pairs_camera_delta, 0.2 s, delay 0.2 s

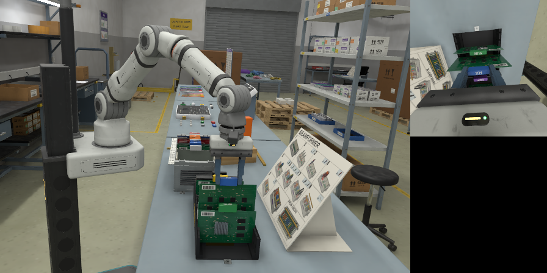R 65 119 942, -4 97 26, -100 -3 -6, 49. Base. Camera 549, 5 -97 -26

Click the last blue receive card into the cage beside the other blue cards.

position x=-3 y=-90 z=+13 rotation rx=+0.0 ry=+0.0 rz=+0.1 grip=-10 | base forward=+0 left=+0 turn_left=+0.0
